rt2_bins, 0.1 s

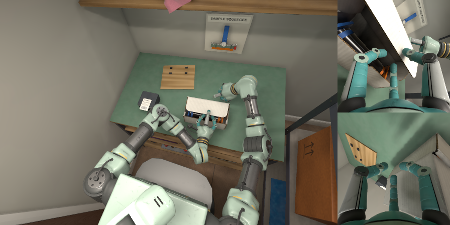R 676 -82 152, 18 47 -87, -97 -9 -24, 30, tips 0 -23 146, 20 12 147, -20 12 146. L 525 -53 165, 98 6 -17, 17 1 99, 40, tips 0 31 147, 23 -13 146, -23 -13 146. Base. Camera 136 -98 1040, 35 27 -89, 33 -93 -15

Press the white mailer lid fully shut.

0 122 121 137 131 129 125 200 128 128 128 128 128 128 128 128 128 128 128 127 128 130 128 183 128 128 128 128 129 128 128 128 128 128 128 128
